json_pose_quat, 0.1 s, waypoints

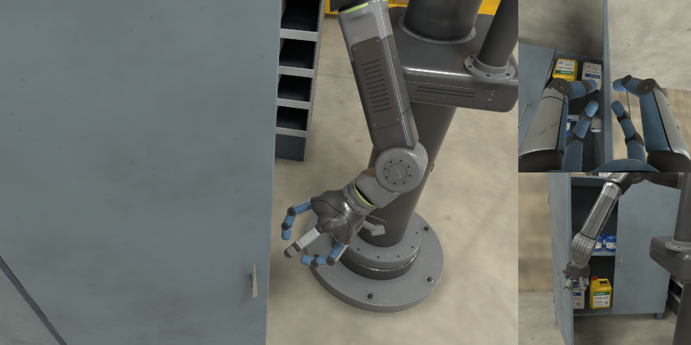R 241 472 606, 57 16 -81, 37 83 42, 38, tips 0 -27 147, 27 0 146, 0 27 147, -27 0 147. Camera 221 938 1252, 14 -70 -70, -98 -21 1
{"arm": {"position": [0.241, 0.472, 0.606], "rotation": [0.265, 0.246, 0.919, 0.158], "gripper": 0.038, "thumb": [0.000, -0.027, 0.147], "index": [0.027, 0.000, 0.146], "middle": [0.000, 0.027, 0.147], "ring": [-0.027, 0.000, 0.147]}}

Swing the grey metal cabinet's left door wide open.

{"arm": {"position": [0.283, 0.427, 0.618], "rotation": [0.230, 0.152, 0.947, 0.165], "index": [0.028, 0.000, 0.146]}}
